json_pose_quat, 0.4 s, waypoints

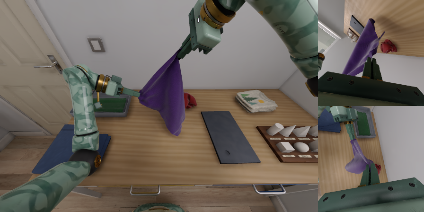R 515 -74 464, 47 36 -80, 86 1 51, 2. L 518 98 290, 17 -84 -51, 83 40 -38, 2. Base. Head 0 46. Camera 146 0 599, 70 0 -72, 0 -100 0
{"right": {"position": [0.515, -0.074, 0.464], "rotation": [0.057, 0.633, 0.708, 0.307], "gripper": 0.002}, "left": {"position": [0.518, 0.098, 0.290], "rotation": [0.304, 0.381, 0.779, -0.393], "gripper": 0.002}, "base": [0.000, 0.000, 0.000], "head": [-0.001, 0.800]}

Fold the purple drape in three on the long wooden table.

{"right": {"position": [0.499, -0.062, 0.472], "rotation": [0.038, 0.631, 0.708, 0.315]}, "left": {"position": [0.503, 0.069, 0.261], "rotation": [0.227, 0.277, 0.806, -0.472], "gripper": 0.000}}
